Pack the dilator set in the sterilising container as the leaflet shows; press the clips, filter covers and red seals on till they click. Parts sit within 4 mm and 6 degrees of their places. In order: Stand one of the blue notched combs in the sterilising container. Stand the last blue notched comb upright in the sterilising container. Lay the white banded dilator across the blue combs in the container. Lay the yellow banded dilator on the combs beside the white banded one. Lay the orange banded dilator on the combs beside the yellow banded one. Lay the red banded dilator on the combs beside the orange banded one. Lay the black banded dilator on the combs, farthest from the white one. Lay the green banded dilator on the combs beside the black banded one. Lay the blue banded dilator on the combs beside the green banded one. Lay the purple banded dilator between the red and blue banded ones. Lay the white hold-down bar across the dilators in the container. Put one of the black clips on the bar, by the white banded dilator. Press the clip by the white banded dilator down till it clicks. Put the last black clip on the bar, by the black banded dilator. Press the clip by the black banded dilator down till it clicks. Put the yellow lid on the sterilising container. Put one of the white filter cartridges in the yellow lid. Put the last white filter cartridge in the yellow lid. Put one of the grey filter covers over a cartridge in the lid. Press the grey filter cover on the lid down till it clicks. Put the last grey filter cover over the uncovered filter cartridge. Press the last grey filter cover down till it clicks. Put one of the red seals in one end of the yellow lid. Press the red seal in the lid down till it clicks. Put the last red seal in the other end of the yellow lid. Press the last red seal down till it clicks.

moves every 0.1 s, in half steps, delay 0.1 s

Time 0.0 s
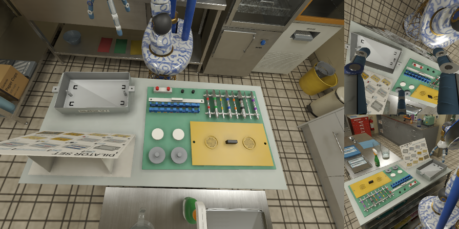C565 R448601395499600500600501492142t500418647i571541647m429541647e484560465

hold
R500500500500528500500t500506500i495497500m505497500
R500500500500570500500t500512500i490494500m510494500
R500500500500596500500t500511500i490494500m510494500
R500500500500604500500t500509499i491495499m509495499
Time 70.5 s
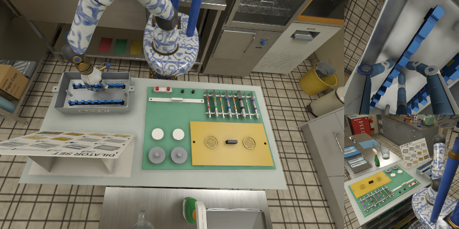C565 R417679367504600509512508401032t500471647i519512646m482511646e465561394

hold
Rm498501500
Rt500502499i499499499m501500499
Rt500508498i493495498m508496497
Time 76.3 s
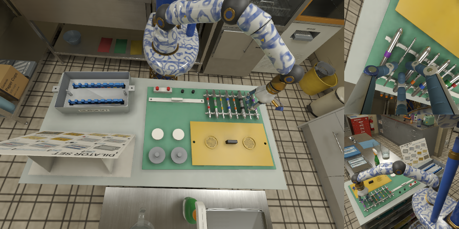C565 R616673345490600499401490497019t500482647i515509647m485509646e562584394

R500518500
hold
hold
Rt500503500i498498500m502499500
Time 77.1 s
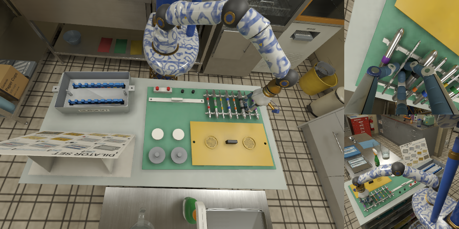C565 R616678345490600499400490497012t500487647i512507647m488507646e563586393

Rt500500499i495497499m504497500
Rt500500499i494496499m500499500
Ri494496499m499500500
Rt500506498i496497498m504497498
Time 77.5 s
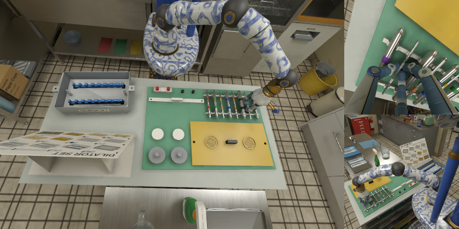C565 R616678345490600499400490497007t500486647i507505647m490506647e563586393

Rt500511496i493495495m509494495
Rt500513494i491492492m513492493
Ri491492492m511493493
Ri491491493m509493494
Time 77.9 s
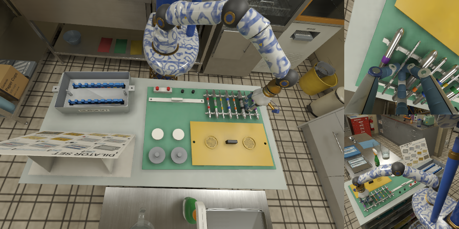C565 R616678345490600499400490497002t500488647i506505646m493505646e563586393

hold
hold
R498478500
R496454501
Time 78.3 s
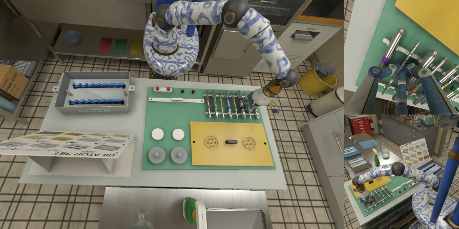C565 R616677345490600499401490497002t500488647i506505646m493505645e563586393

R480436502i492491494m507492495
R460428503
R434436504
R414454505500500500500
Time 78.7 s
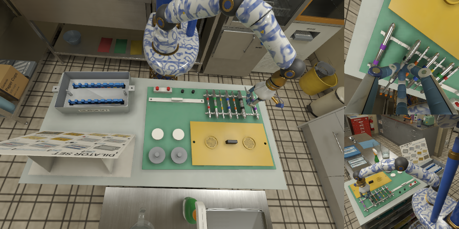C565 R610663346491600498400491497002t500488647i506505646m493505645e558577396

R401472506i492490494
R396486507502500500500
R397494506502498498500
R396498507
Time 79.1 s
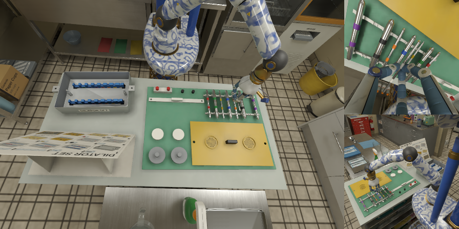C565 R588658347492600499400492497002t500488647i506504646m493505645e544561400

R396498507
R396498507i493490494m506492495
R396500507502500500500
R397500506
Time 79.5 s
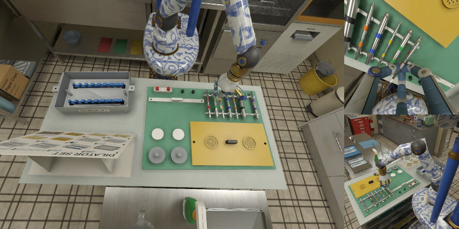C565 R564658349493600499400493496002t500488647i506504646m493504645e531552405

R397500504500498500500
R397498504500498500500
R397498506
R397500506500500500500
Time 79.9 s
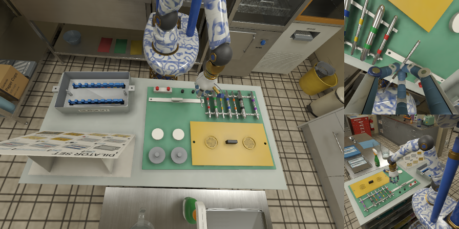C565 R541658350495600499400494495002t500488647i506504646m493504645e520546409

R395500505500498498500t500512494i494490495
R397498504
R397498506
R397500506502500500500i494490494m505492496
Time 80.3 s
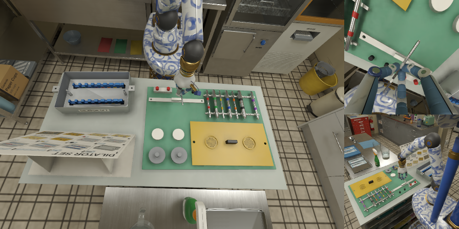C565 R518658351496600499400496494002t500488647i506504646m493504645e511543413

R395500505
R397500504500498500500
R397498506500498500500
R397498506
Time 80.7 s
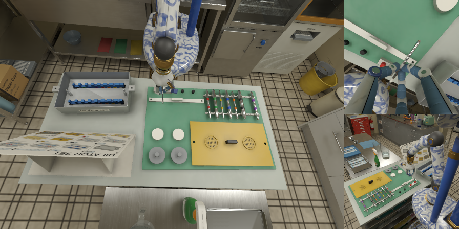C565 R495658353497600500400497493002t500487647i506504646m493504645e505543414

R399500504500500500500
R397500504
R397502506500498500500i495491495m504491496
R397504506
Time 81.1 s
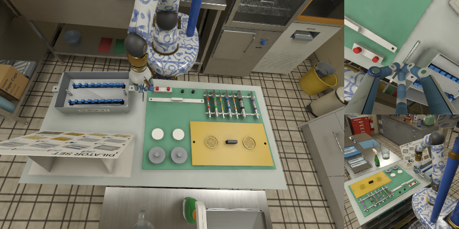C565 R472658354498600500400498493002t500487647i506504646m493504645e499543412

R397510504500498500500
R401520504
R415536503
R436550503
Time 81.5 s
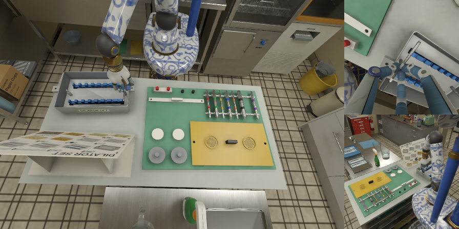C565 R449662355499600500400499492002t500487647i506504646m493504645e492547404

R464550502
R486542502
R498524500
Rt500513493
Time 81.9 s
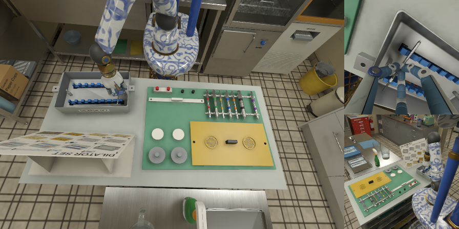C565 R442672356499600500400499492002t500487647i506504646m493504645e486552396

hold
hold
hold
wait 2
R500506498508500499500
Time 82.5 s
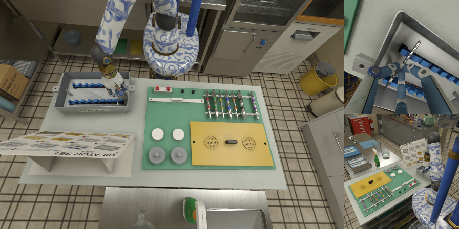C565 R442672356499600500400499492002t500487647i506504646m493504645e486552395

R497512496514500499500
R497512496511500502500
R500510500504500501500
R500506500
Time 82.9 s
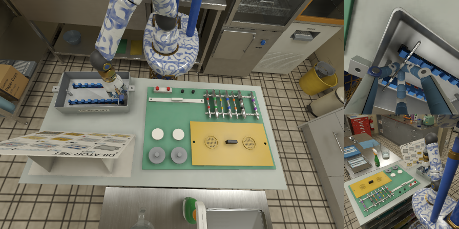C565 R442674355498600507400499492002t500487647i506504646m493504645e486555391

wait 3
Rt500511495i496494497m503494497
Rt500504498i499498499m501498499
Rt500499500i501500500m499500500
Rt500499500i501500500m499500500
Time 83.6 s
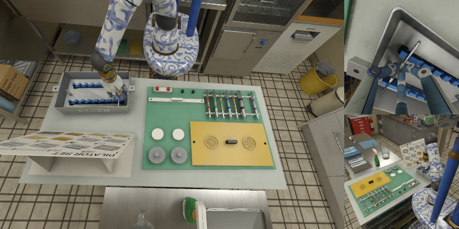C565 R442675355498600508400499492004t500487647i506504646m492504646e486555390

Rt500498500i502501500m498501500
Rt500498500i502501500m497501500
Rt500496499i506503500m495502500
Rt500497499i507503500m495503500
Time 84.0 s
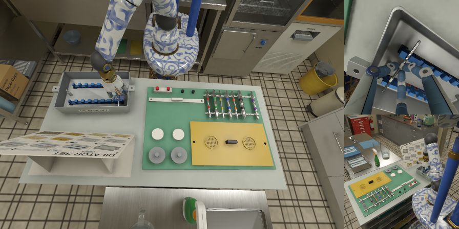C565 R442675355498600508400499492009t500484647i508506646m490505646e486555390

Rt500500499
Rm498502501
hold
Ri503501501
hold
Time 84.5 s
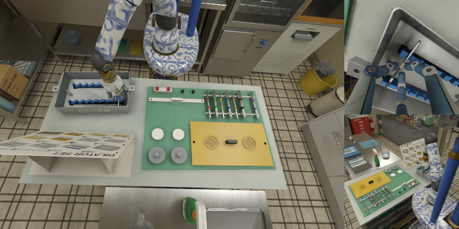C565 R442675355498600508400499492017t500483646i513508646m486508647e486555390

hold
R500478500i503501502
R504454499t500498500i506503502m498501500
R526438499i503501500
R553436499i501501499
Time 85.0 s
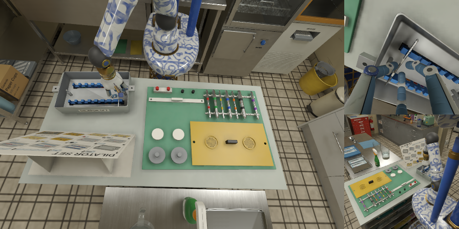C565 R443668355498600507400499492021t500482646i517510647m485509647e487553393

R579450498500500500500i499500499
R597470497
R605484495500502498500
R607492495498502498500
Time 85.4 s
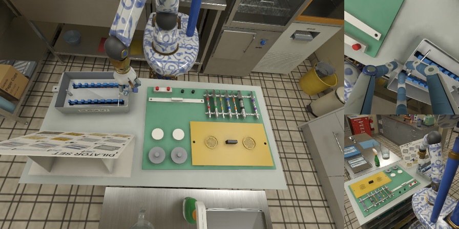C565 R462659354498600506400498492022t500481646i517510646m484509647e496546404

R607496495
R607498495500502498500
R605500495500502498500
R607500495498502498500
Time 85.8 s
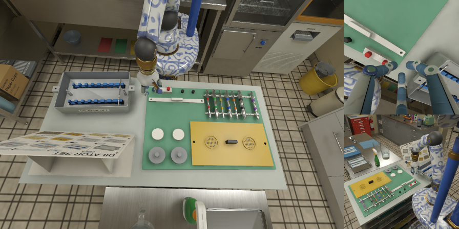C565 R486658353498600505400498493022t500481646i517510646m484509647e502544410

R605500495498502498500
R605500495498502498500
R605500495
R605500495498502498500
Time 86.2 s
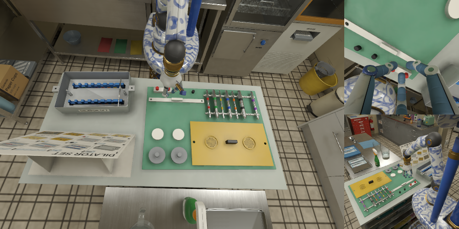C565 R510658352498600503400498495022t500481646i517510646m484509647e508543413

R605500495
R607498495
R607498495498502498500
R605500495
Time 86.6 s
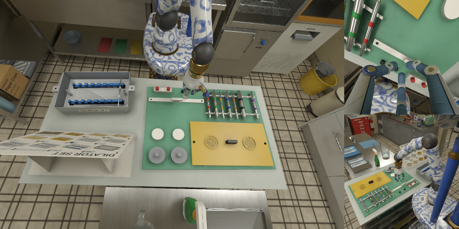C565 R534658351498600502400498496022t500481646i517510646m484509647e514545411

R605500495498502498500
R606500493
R607504495498500498500
R603510494497502496500
